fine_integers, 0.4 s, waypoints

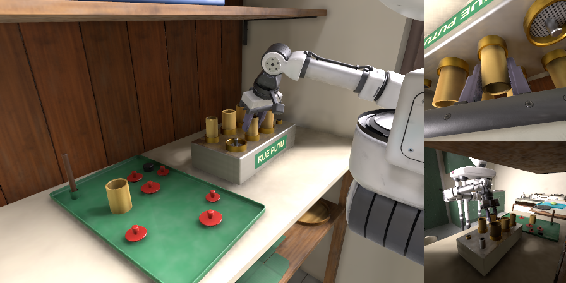R 720 -208 133, 41 -4 -91, 9 100 -1, 35. Base. Camera 154 345 420, 75 -53 -40, -59 -81 -3
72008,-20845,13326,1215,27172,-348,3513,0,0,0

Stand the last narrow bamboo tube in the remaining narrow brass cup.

72004,-20840,13326,1210,27189,-357,7013,2,1,0
